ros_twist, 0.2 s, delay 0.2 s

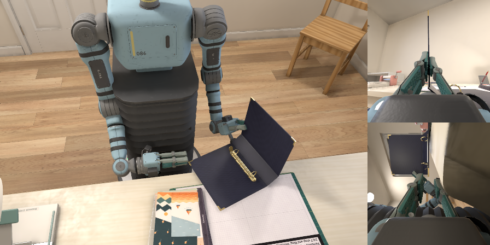R 323 72 5, -2 100 0, 0 0 -100, 25. L 260 322 88, 66 23 71, 33 -94 0, 2. Camera 948 -37 928, -66 12 -75, 15 99 2

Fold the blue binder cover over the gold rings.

right_twist: {linear: {x: 0.000, y: 0.000, z: 0.000}, angular: {x: 0.00, y: 0.00, z: 0.00}}
right_gripper: {position: 0.025}
left_twist: {linear: {x: -0.040, y: -0.167, z: -0.006}, angular: {x: 1.19, y: 0.59, z: 0.30}}
left_gripper: {position: 0.000}
